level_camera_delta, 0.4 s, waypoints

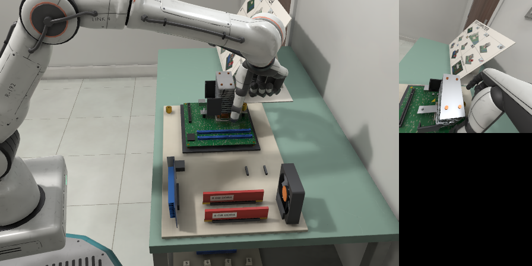R 127 573 943, -17 98 8, 44 0 90, 83, tips 22 -5 176, 21 137 178, 9 62 105, -14 57 94, -31 55 85. Base. Camera 644, 0 58 81, 100 0 0

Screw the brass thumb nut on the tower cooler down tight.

R499491473499472497501t500500500i500500500m500500500r500501500l500500500 B500500500
